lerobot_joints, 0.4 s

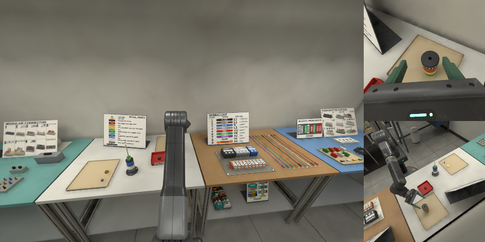R joints 7 61 43 46 45 115, 871 -32 963, 63 43 -65, 56 -83 -1, 78. Torso joints 455. Camera -75 -11 1528, 89 -11 -44, -12 -99 0
{"j1.pos": 7.0, "j2.pos": 60.9, "j3.pos": 42.7, "j4.pos": 45.7, "j5.pos": 44.8, "j6.pos": 114.8, "grip.pos": 71, "t1.pos": 455.0}

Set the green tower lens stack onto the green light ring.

{"j1.pos": 7.3, "j2.pos": 62.2, "j3.pos": 41.2, "j4.pos": 45.2, "j5.pos": 43.4, "j6.pos": 116.2, "grip.pos": 71, "t1.pos": 455.0}
